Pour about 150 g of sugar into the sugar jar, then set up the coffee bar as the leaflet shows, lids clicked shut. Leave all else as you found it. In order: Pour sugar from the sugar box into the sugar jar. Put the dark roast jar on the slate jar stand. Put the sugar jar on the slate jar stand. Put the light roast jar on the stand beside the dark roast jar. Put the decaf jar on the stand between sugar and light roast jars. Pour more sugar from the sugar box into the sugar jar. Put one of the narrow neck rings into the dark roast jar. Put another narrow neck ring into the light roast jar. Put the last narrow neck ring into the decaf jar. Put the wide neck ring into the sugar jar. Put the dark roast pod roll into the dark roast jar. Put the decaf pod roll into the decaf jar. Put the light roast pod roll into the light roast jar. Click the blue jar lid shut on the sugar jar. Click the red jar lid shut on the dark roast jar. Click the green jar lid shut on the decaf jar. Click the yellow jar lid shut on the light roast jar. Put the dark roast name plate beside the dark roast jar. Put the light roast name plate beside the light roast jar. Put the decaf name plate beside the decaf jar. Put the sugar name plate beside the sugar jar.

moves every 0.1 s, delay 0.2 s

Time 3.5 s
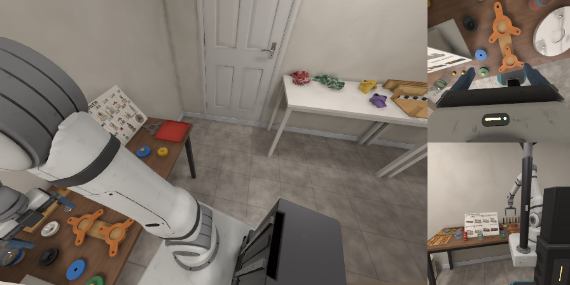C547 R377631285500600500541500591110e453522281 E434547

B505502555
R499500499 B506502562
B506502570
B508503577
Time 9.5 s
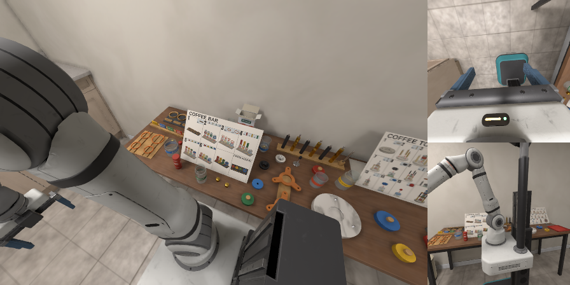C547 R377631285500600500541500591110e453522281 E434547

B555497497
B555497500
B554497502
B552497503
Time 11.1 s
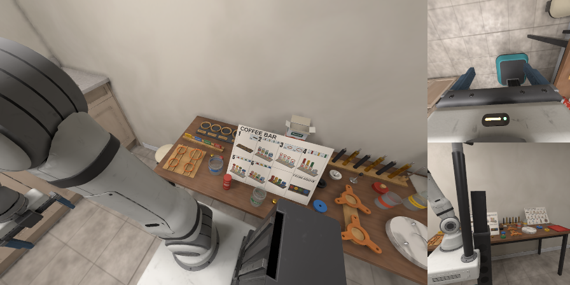C547 R377632285501600500541500591110e453522281 E434547

hold
hold
hold
hold
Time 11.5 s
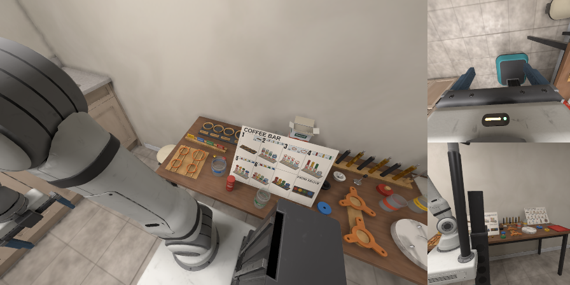C547 R377632285501600500541500591110e454522280 E434547

R507493504500503500500 B500500500
R517486510501507501472
R530486519501512501500
R540490525502516501500
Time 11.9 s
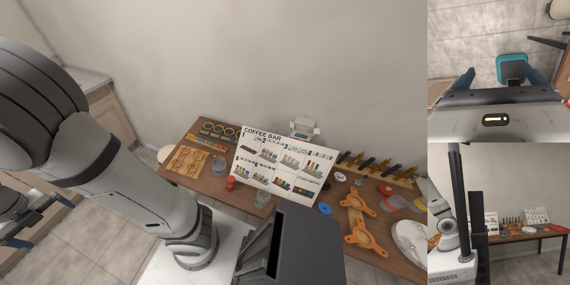C547 R378631286501600500543499590110e455521281 E434547

R545493528503518501500
R546493528503518501500
R546492528503518500500
R546492529503519500500
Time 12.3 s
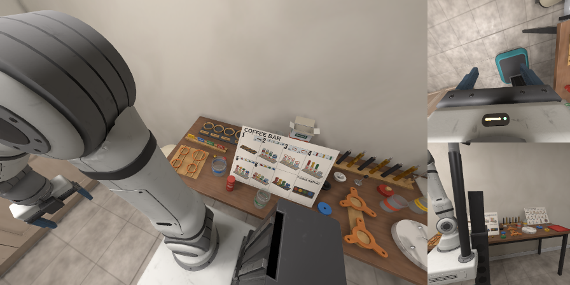C547 R393626295499600503561498579089e471517281 E434547

R547493529503519500500
R547493529503518500500
R546492529503518500500
R546492529503519500500
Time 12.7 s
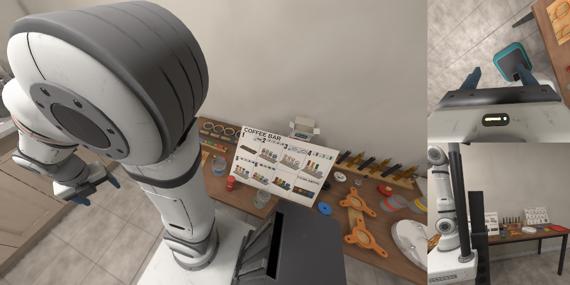C547 R413623307499600507581497559082e488516278 E434547

R547493529504519501500
R547493529504519500500
R547492529503519500500
R546492529503518500500
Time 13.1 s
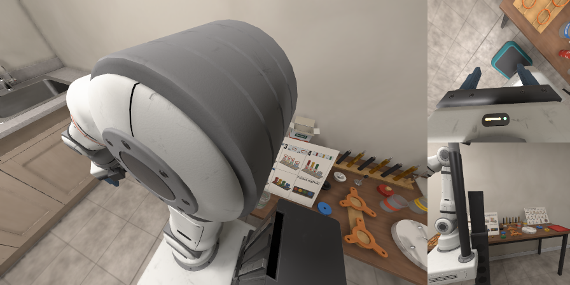C547 R433620320500599511594496535082e502518269 E434547

R547493529503518500500
R547493529503519499500
R547494529503519499500
R547494529503519499500
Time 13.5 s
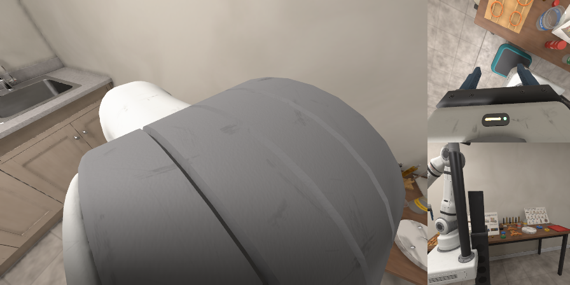C547 R453617332502599514600497508082e503520257 E434547

R547494528503519499500
R546495528503519498500
R546495528503518498500
R547496527503518498500
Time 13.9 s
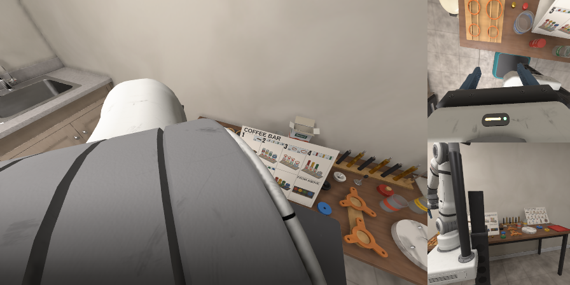C547 R473614343506598517598497479082e494520252 E434547

R547496527503519498500
R546496526503519498500
R546497526502519497500
R546498526502519497500
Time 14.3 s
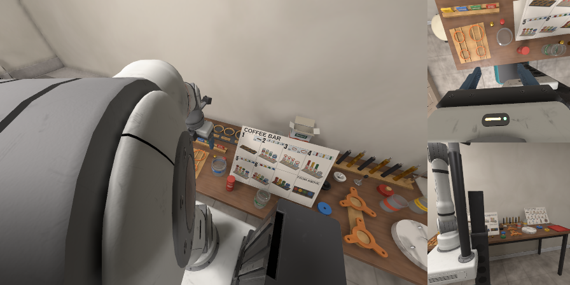C547 R493613354512598518588497453082e486518260 E434547

R546498526502519497500
R546498524502518497500
R545499524502518497500
R545499524502519497500
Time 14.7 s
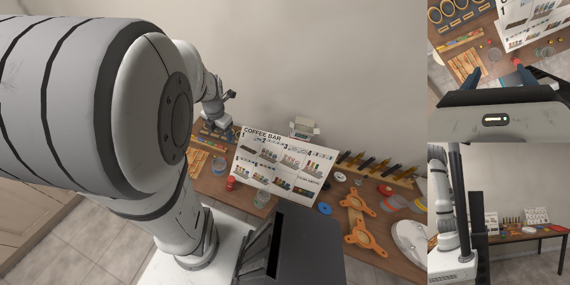C547 R510612364519597516574497433082e485516273 E434547

R545500524501519496500
R545500523501518496500
R544500523501518497500
R544500523501519497500
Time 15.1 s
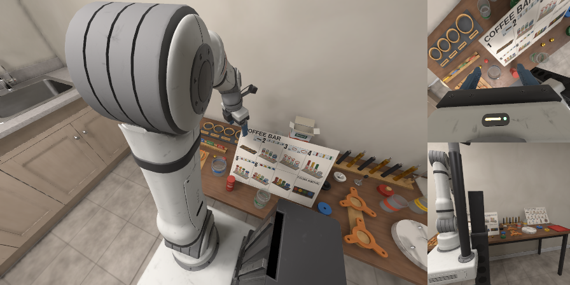C547 R531611374527596511550496413082e489516288 E434547

R544500523501519496500
R544500523501518496500
R543500523501518497500
R543501522501519497500
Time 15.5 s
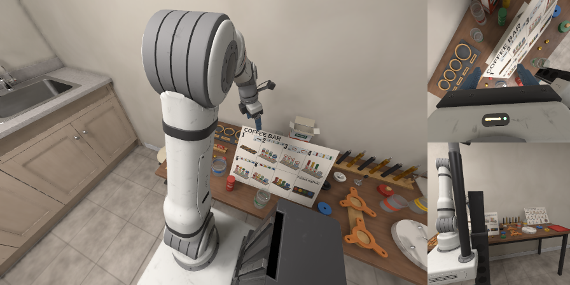C547 R550611384533594503523495403082e497520303 E434547

R543501522501519496500
R543500522501518496500
R543500522502518497500
R543502522502518497500
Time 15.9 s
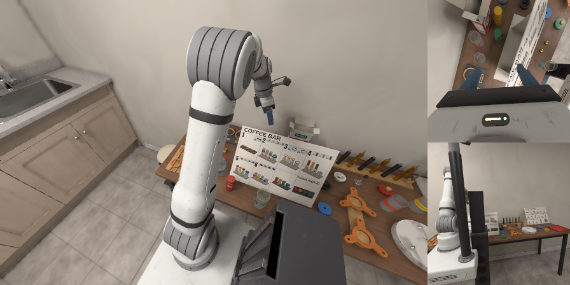C547 R566611392537593496499496400082e507527319 E434547

R543509524501516497500
R541518527501514497500
R536529527501510498500
R529536525500506499500
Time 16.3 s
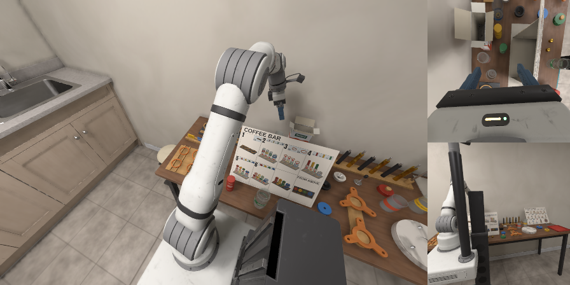C547 R587612403538591486469499405082e518539334 E434547

R521538523500502499500
R515536520
R509529512
R504521505
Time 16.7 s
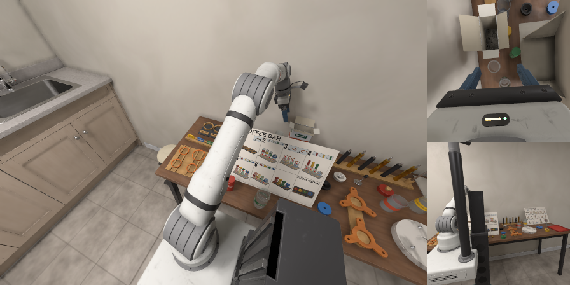C547 R600626414538591482459499409082e529557347 E434547

R501511501
hold
hold
hold
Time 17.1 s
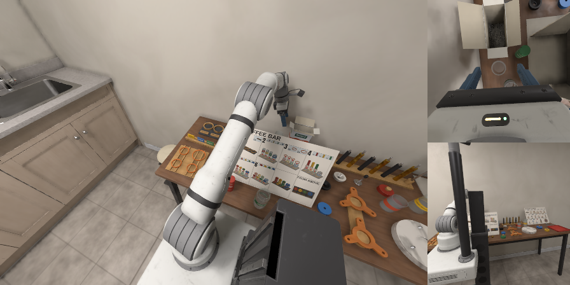C547 R603636417538591482459500409082e532564351 E434547

R503508499498500495500
R506517498496500490500
R507525497494500487500
R508527496493500485500
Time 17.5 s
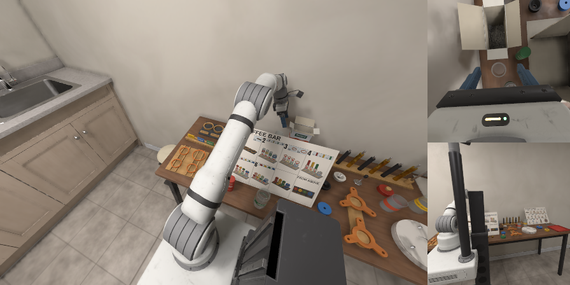C547 R604638417543588481459500409082e531564351 E434547

R510529496493500484500
R511530495493500485500
R512527494495500488500
R514523493496500491500
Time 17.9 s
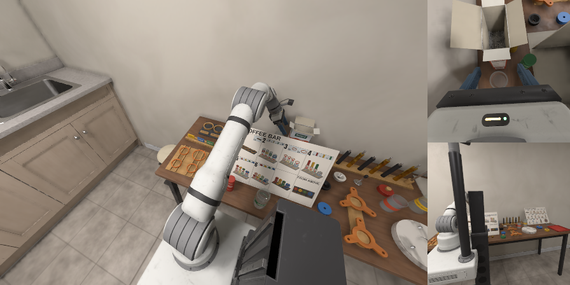C547 R607648415559576473459500409082e530570356 E434547

R515520493497500494500
R515519493498500497482
R516517492
R517515492500500499500
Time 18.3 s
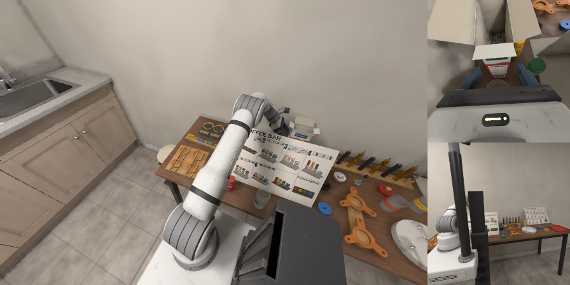C547 R614660412569565468459499409082e532578359 E434547

R515514493
R512511495
R507506497
hold
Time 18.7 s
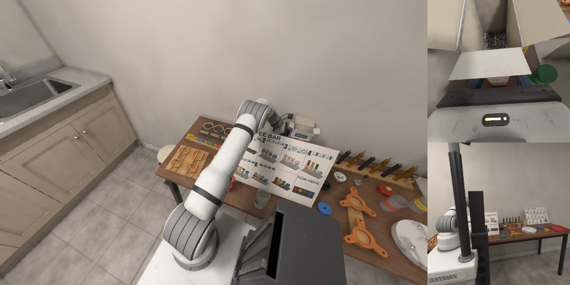C547 R621666409570564468458500409064e536584359 E434547

hold
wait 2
R500500500500500500494
hold
hold
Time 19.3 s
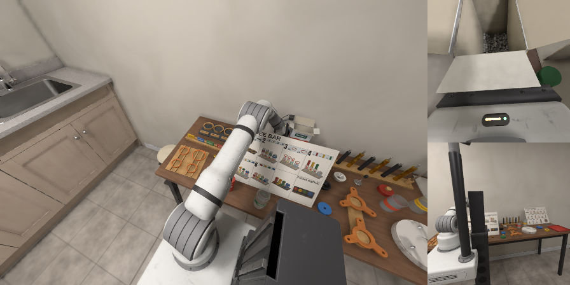C547 R622667409570564468459500409064e537585359 E434547

R500499500500500500494
hold
R500500499500500500494
hold
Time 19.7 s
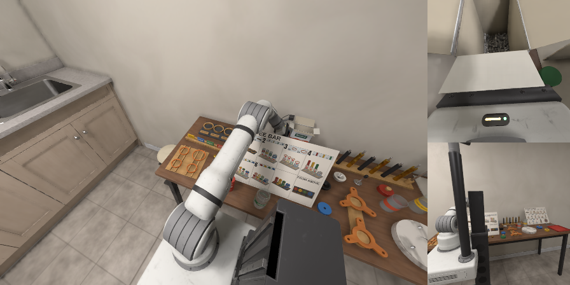C547 R622667409570564468459500409053e537585359 E434547

hold
hold
R500500500500500500495
hold
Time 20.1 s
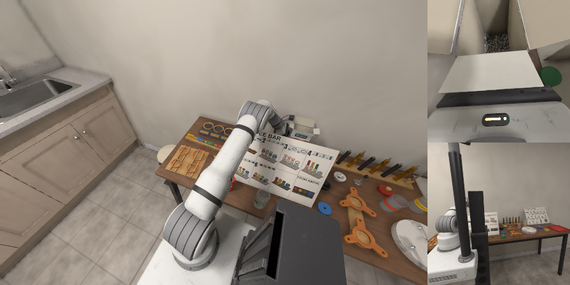C547 R622667409570564468459500409051e537585359 E434547

hold
R500486500
R500472500
R500454500
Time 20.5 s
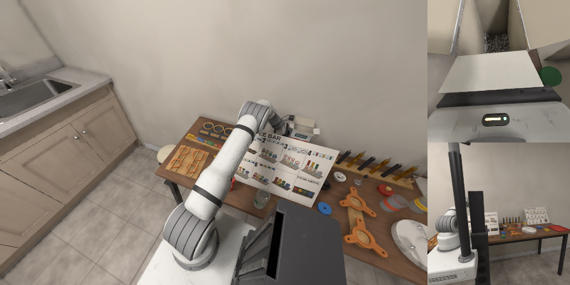C547 R622667409570564468459500409051e537585359 E434547

R499444500
R499439501500499499500
R497440499499497500500
R494443495499493501500
